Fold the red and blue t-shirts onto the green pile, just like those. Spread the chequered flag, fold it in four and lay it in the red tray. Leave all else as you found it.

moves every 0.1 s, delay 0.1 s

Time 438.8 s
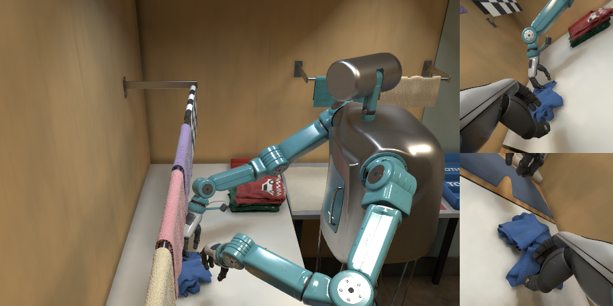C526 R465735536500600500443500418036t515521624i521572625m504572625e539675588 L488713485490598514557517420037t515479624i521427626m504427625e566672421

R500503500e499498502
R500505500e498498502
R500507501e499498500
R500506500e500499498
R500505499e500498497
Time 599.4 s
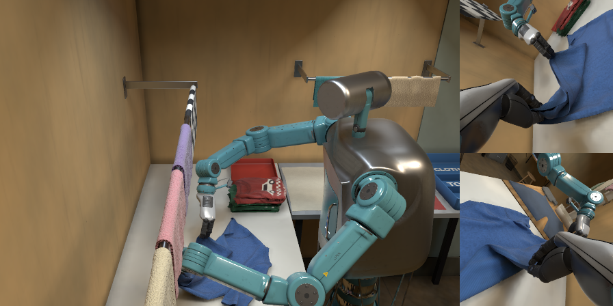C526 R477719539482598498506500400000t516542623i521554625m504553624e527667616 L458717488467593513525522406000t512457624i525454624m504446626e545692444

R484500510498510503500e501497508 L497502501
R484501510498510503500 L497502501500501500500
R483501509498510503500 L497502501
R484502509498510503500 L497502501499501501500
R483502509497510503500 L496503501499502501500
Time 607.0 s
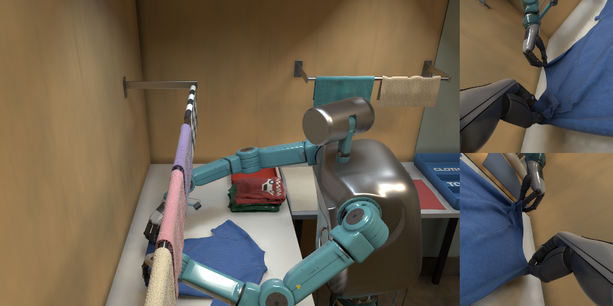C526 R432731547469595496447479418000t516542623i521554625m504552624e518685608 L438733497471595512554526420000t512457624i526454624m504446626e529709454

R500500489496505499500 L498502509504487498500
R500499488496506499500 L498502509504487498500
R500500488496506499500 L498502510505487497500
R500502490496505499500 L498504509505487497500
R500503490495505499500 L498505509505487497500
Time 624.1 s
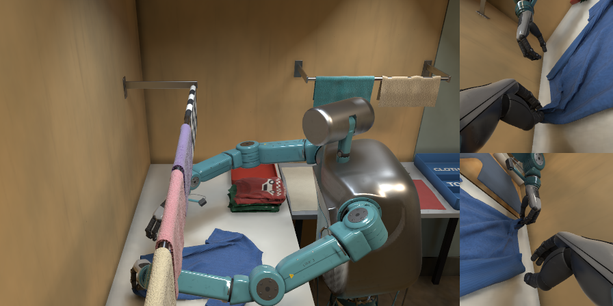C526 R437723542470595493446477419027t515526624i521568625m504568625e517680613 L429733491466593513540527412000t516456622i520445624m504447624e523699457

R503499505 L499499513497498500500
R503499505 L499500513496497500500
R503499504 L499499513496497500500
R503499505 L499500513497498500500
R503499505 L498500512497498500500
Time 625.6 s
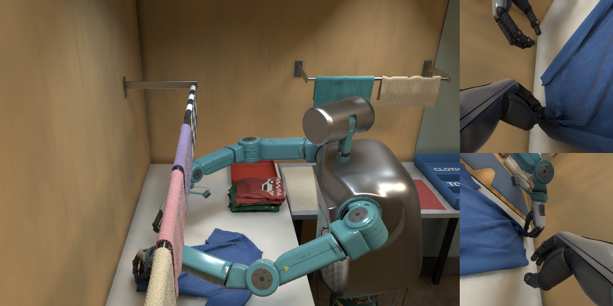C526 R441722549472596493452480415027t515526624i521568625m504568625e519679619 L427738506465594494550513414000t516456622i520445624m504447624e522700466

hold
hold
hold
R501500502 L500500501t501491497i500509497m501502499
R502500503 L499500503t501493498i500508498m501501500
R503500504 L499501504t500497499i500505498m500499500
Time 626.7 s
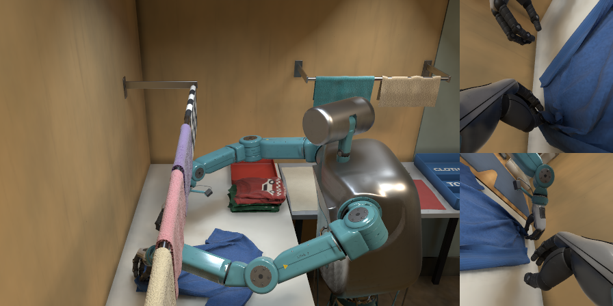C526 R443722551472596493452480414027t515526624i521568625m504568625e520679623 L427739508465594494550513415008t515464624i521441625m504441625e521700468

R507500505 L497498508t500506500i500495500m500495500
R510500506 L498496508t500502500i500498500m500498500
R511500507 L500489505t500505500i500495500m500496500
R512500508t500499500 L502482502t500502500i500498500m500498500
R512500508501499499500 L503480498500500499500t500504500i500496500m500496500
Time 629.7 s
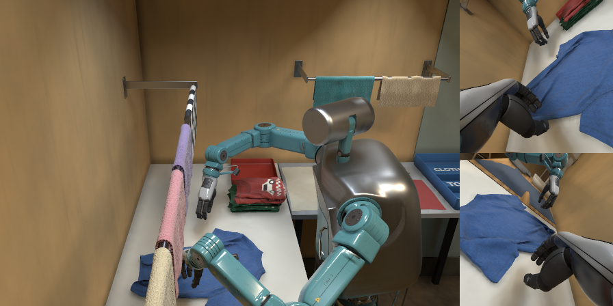C526 R477722573494600500462497407030t515524624i521569625m504569625e536676648 L471721485490600500547504412030t515475624i521431625m504430626e540706433

R505500502500499498500 L510501495
R503500502 L506500496
hold
L501500499
hold
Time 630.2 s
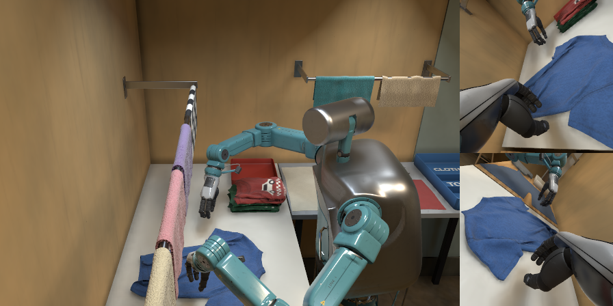C526 R480722574496600500463498407030t515524624i521569625m504569625e537676649 L475721483493600500547503412030t515475624i521431625m504430626e543706430

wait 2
R501500499500498500500 L501500500500502499500
R501500499500496500500i500501500 L503500499501504499500
R501501498500494499500 L505501498501507499500
R502501497500491499500 L508501497500509499500
R503502496500488499500e495500495 L510502497500512499500
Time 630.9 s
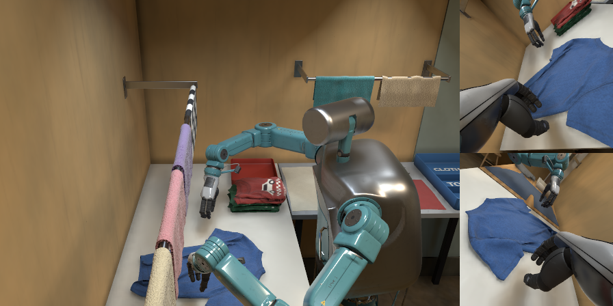C526 R480722574497600500468499405030t515524624i521569625m504569625e536676649 L477721482494600501543503410030t515475624i521431625m504430626e543706429

R503503496499486499500e494501493 L511503496500515499500t500501500
R503505496499484499500 L511505496501517498500
R503506495499483499500 L511506497501517498500
R503507496500484499500 L511507497500517498500
R503508496500484499500t501499500m500501500 L511508497500517498500i500499500m500499500
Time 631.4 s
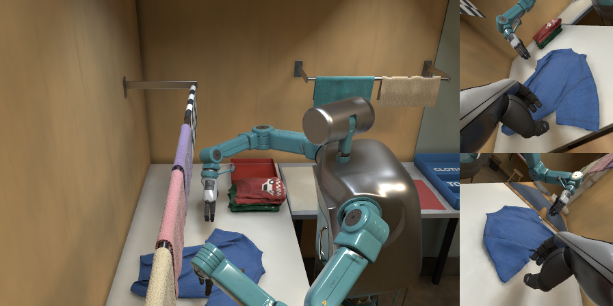C526 R482724572499600498494498400030t515524624i521570625m504569625e533678645 L482723481497600503517503402030t515476624i521431625m504430626e544705429

R503508496499484499500 L510508498500517498500
R502509496499484499500 L509509498500517498500
R502509497500484500500 L509509499500516499500
R502511497500485500500 L509511499500515499500
R502513497500486500500 L509513499500514499500
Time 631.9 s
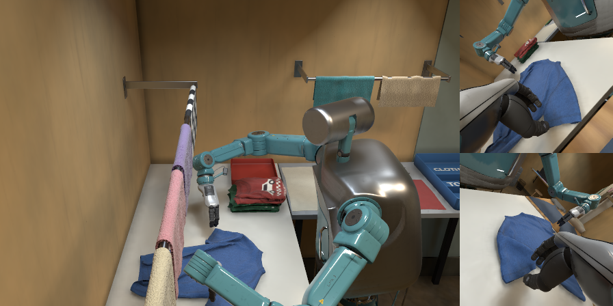C526 R483728570501600497523497403031t515524624i521570625m504570625e529681638 L488728480500600503487503401031t515476624i521430625m504430626e542705430

R502514497500487500500 L507515499500513499500e499500500
R501513498500489500500e494502489 L506514499500511500500e499498498
R501511499500491500500 L505512499500509500500e500497498
R501507499501493500500 L504509500500507500500
R501506499501495500500 L502506500500504500500
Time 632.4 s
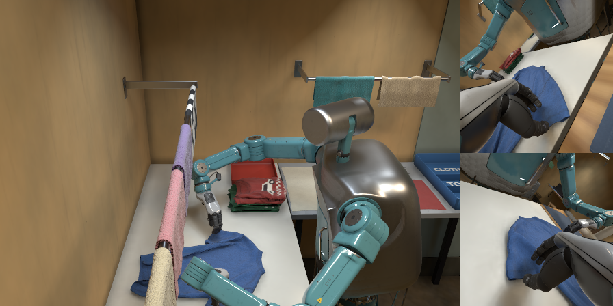C526 R484735568501600497543496410032t515524624i521570625m504570625e526684632 L492735479502600503465504406031t515476624i521430625m504430626e542705431

L500503500500502500500
R500501500
L500500500
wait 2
R500501500 L500501500
R500504500 L500503500
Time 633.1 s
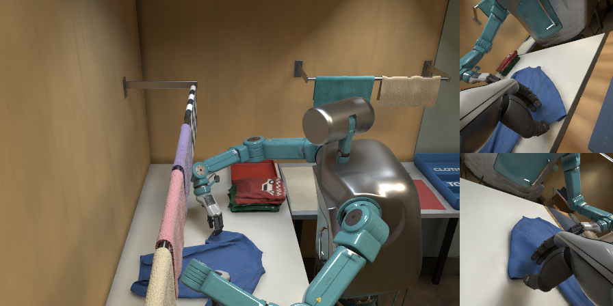C526 R484736568501600498547497412032t515524624i521570625m504570625e525684631 L492736479502600503462504408031t515476624i521430625m504430626e541705431

R500506500 L500506500
R500506500 L500507500
R500506500 L500506500
R500506500499500500500 L501506500
R500506500 L501506500
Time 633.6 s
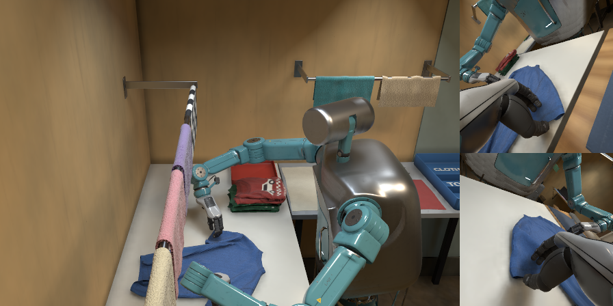C526 R484739568501600498547497412032t515524624i521570625m504570625e525685630 L492739479502600503462504408031t515476624i521430625m504430626e542706431

R499506500 L500506500
R499506500 L500505500500500501500
R500506500 L500506500
R500505500 L500505499
R500500500i500501500 L500500500
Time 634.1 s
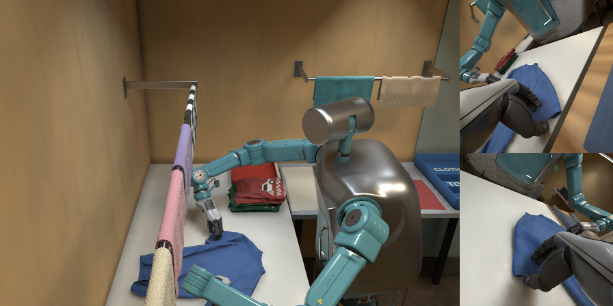C526 R484742568501600497547496412032t515523624i521570625m504570625e525687630 L492742479501600503461504408031t515476624i521430625m504430625e543707431

hold
Lt501501500
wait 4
R500501500
R501502499 L500502500
R501503499
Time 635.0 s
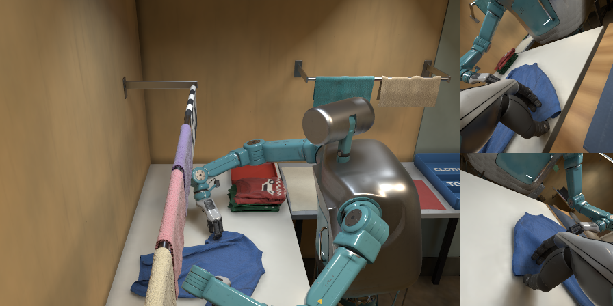C526 R484742568501600497547496412032t515523624i521570625m504570625e525687630 L492742479501600503462503408032t515477624i521430625m504430625e543707431

R501504499t500501500i500499500m500498500 L500502501t500498500i500502500m500503500
Rt500503500m500499500 Lt500496500m500502500
R501503499t500510498i500495499m500497499 L500503501t501488498i500507499m500504499
Rt501518496i500490498m500495499 Lt501481495i499511497m500506498
Rt501519495i499489497m500494498 Lt501481495i499511497m500507498
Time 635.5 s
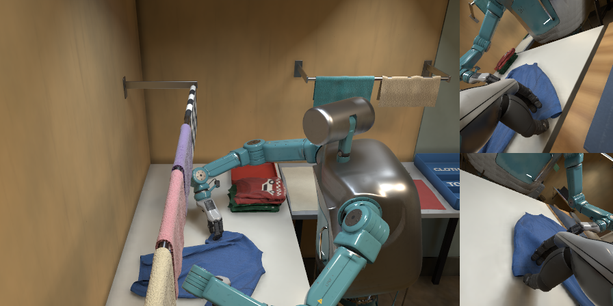C526 R484742568501600497547497412025t515527623i521567624m504568624e525687630 L492742479501600503462503408022t516471624i521434625m504433625e543707431

Rt501513496i499491498m500495499 Lt501487496i500509498
R500502500t501507498i500494499m500496499 L500501501t500495498m500504499
Rm500497500 Lt500499500i500503500m500502500
R500502500t500502500 L500502500t500502501i500501500m500501501
R500503500t500500501i500499500m500499501 Lt500504502i500499501m500499501
Rt500497502i500500501 L500503500t500504502
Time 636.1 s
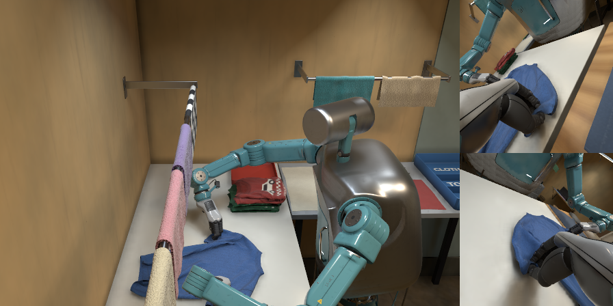C526 R484742567501600496547496412003t516541620i521558623m504560623e525688630 L492742479501600504462504408004t516461621i521442623m504440624e543707431

Rt500496502i500501501m500500501 Lt499504502i500498501m500499501
hold
Rm500500501 L500502500
Ri500501501 Lt500501501m500500501
Rt500506499i500497500m500498500 Lt500495499i500502500m500502500
R500503500t501512496i500493498m500496499 L500503500t501488496i500507498m500504499
Rt501512496m500496499 Lt501488496i500508498m500505499
Ri499493497m500496499 L500502500t501490496
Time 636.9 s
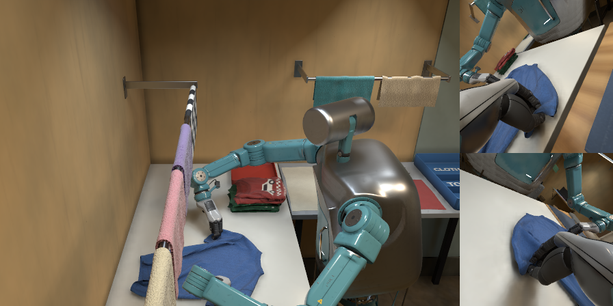C526 R485742567501600496547496412001t516541622i521556624m504557623e525688630 L493742480501600504462504408001t516459622i521443624m504442624e543707431

Rt501511496i499492498 Lt501489495i499508497m500503499
R501503500 Lt502488495i499509497m500503499
Rm500498500 L500503500
Rt501512496i500491497m500497500
Rt501513495 L500503501t502487495m500503499
R501503499m500497499 L500502501
Rt502514495i499491497m500497499
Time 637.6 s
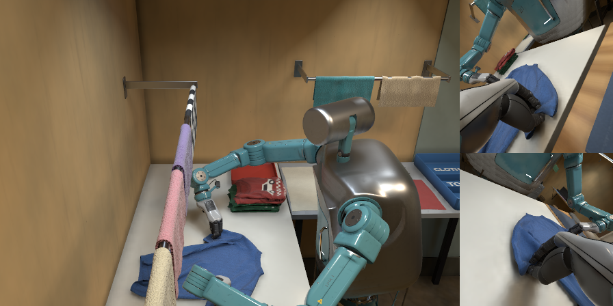C526 R485742567501600496547496412000t516541622i521555624m504554624e525688630 L493742480501600503462504408000t515459622i521444624m504445623e543707431

hold
L500503501
Rt502515494i499490496m500497499
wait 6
R500502500
R501500500500501499500
R501496500
R502493500500502499500
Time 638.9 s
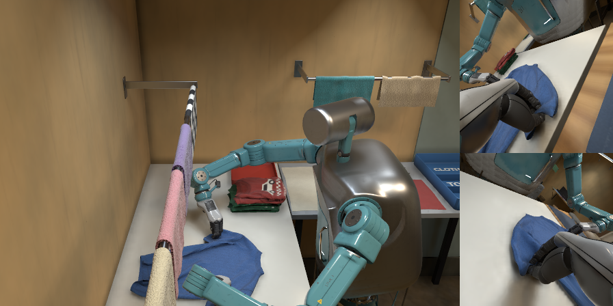C526 R485742567502600496547496412000t515541623i520555624m504553624e525688630 L493742480501600503462504408000t515459622i521445624m504445623e543708431

R502489500499502500500
R502487500499503500500
R502485500499503499500
R503485499499503499500
R503486498499503499500
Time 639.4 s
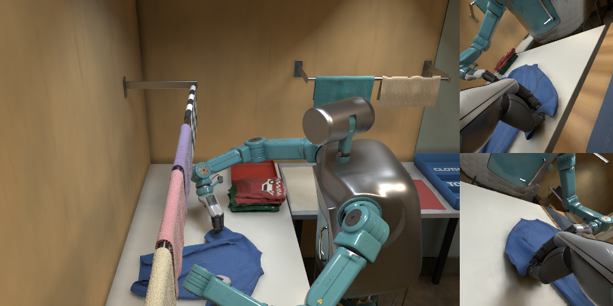C526 R487735567503600495543494410000t515541623i520555624m504553624e526686633 L493742480501600503462504408000t515459622i521445624m504445623e543708431

R502487498500504500500
R502487496501504500500
R503487494501505500500
R503487491501505500500
R503486490502505501500
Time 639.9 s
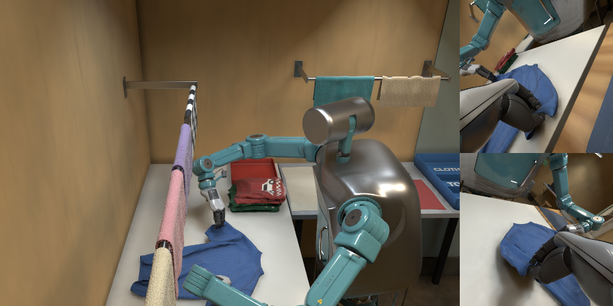C526 R488728565502600496536495407000t515541623i520555624m504553624e527683635 L493742480501600503462504408000t515459622i521445624m504445623e543708431

R503487488502505501500e497489500
R503488487501505500500
R503490486501505500500
R503492486501505500500
R503495486502505501500
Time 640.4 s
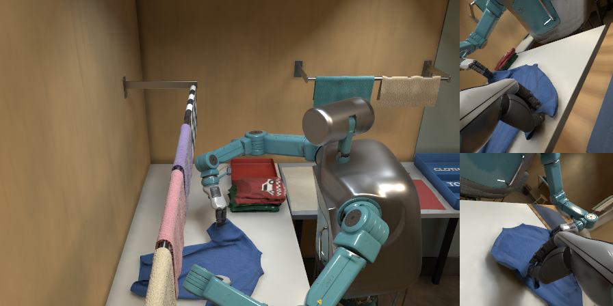C526 R490722558501600498527498404000t515541623i520555624m504554624e526679635 L493742480501600503462504408000t515459622i521445624m504445623e543708431

R503496486502505501500
R503498486502506501500
R503500486503506500500
R502501486504506500500
R502501484504506500500
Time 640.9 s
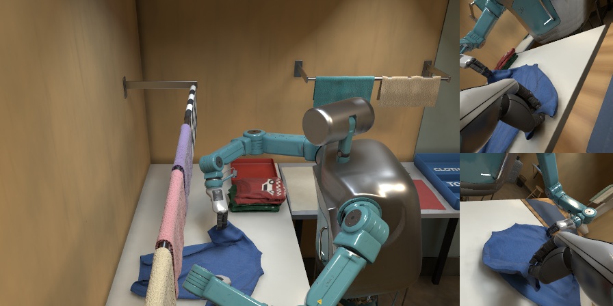C526 R491721551500600503517503401000t515541623i520555624m504554624e524677632 L493742480501600503462504408000t515459622i521445624m504445623e543708431

R503502484503506501500
R503503484503506501500
R502503484504506501500
R502503483504506500500e494492485
R503503484504506500500
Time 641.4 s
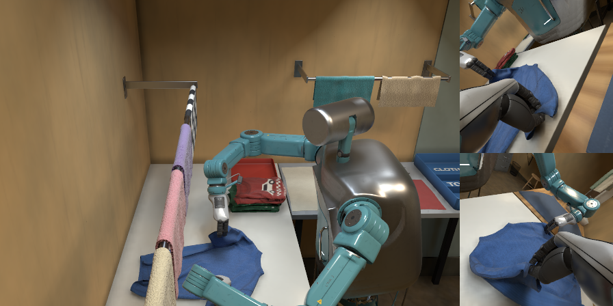C526 R493722543500599510506510401000t515541623i520555624m504554624e521675626 L493742480501600503462504408000t515459622i521445624m504445623e543708431

R503503485503506501500 Li499509497
R502504485503505501500 Lm501503499
R501504486503505500500
R502505487503505500500 Lt502486495
R501506488503504500500 Lm500503499
